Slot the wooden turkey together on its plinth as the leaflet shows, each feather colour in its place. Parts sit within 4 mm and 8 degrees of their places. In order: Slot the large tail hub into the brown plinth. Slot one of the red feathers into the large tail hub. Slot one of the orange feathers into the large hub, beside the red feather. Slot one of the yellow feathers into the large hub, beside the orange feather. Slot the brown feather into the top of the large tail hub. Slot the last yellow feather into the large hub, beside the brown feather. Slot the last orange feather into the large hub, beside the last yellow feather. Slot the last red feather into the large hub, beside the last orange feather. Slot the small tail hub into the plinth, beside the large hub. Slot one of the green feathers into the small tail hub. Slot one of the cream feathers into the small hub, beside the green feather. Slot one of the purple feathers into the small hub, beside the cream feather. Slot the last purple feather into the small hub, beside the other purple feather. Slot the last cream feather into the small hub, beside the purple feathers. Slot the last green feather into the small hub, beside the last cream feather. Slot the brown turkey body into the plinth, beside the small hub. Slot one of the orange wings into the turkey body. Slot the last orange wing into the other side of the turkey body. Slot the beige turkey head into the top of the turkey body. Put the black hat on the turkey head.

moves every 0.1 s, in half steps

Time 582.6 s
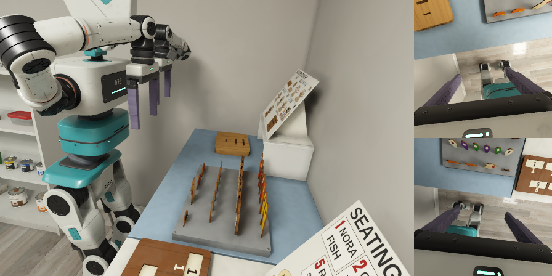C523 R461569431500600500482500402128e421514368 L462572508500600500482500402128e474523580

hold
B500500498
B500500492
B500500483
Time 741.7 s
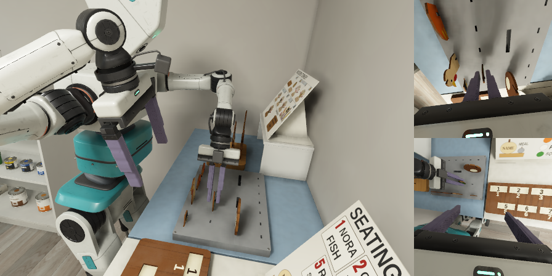C523 R479569366523595521479525406128e410543317 L519626410495595469599500483006e524547504

hold
hold
hold
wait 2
L500484500
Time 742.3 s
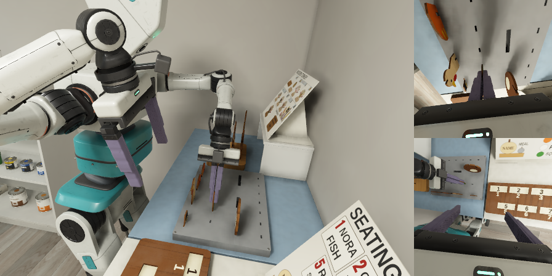C523 R479569366522595521479525406128e410543317 L519626410495595469599500483003e524547504

L500468500
L500466503504500499500
L501476507509500498500
L507482520514500498500
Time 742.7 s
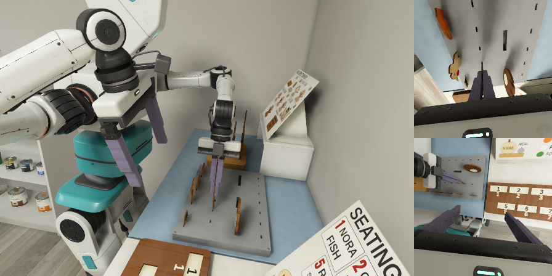C523 R479569366523595521479525406128e410543317 L519620411496596473599500483003e523543503

L511486541523500496500
L517488567530500495500
L522488588535500494500
L527484603536500493500
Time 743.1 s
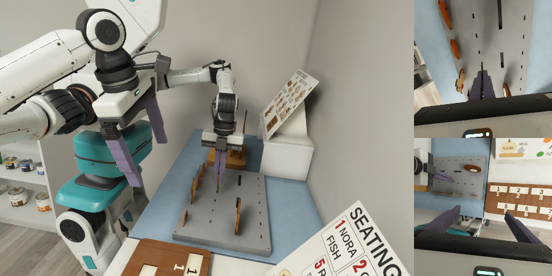C523 R479569366522595521479525406128e410543317 L524617427500600495599499483003e522537503

L529482609536500493500
L528482610537500495500
L528482610537502495500e491468518
L530480610537500495500
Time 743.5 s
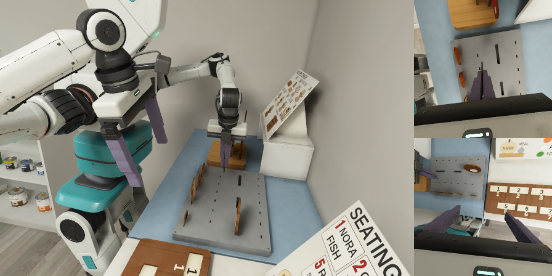C523 R479569366522595521479525406128e410543317 L530613451505597522598499482003e521531508

L529482612537500495500
L529486612537500495500
L529492609537500495500
L528498605536500493500
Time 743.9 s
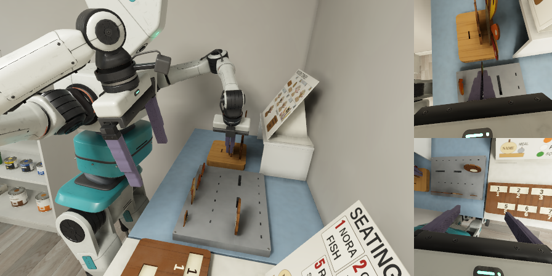C523 R479569366523595521479525406128e410543317 L537610475509588547598500482003e520528513

L524502597533502493500
L520508583529500494500
L516512565523500496500e500500503
L510516546514500498500e500500503
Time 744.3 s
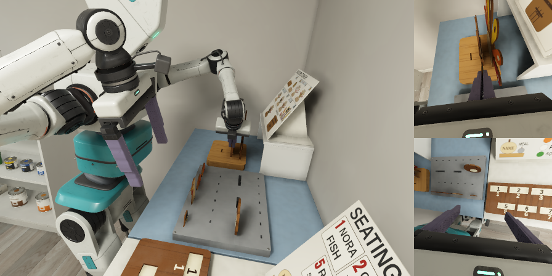C523 R479569366522595521479525406128e410543317 L541612492512576563598500482003e520528515

L505514530507500499500e501504507
L503510519e502506509
L502506509e501504507
L501504504
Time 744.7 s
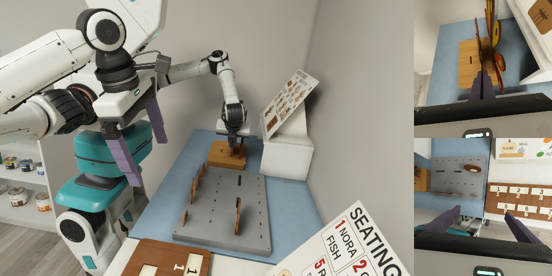C523 R479569366522595521479525406128e410543317 L541614495512575565598500482003e520529517

hold
hold
hold
L500500503502500499500
hold
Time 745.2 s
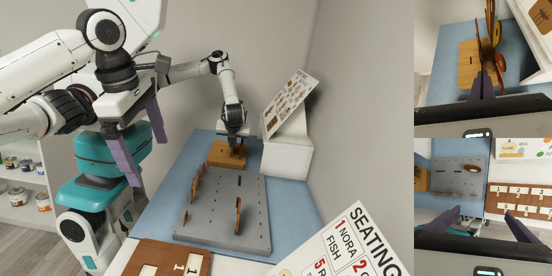C523 R479569366523595521479525406128e410543317 L541614496512575565598499482003e520529517

L501502504
L502504509
L501506510
L501506510
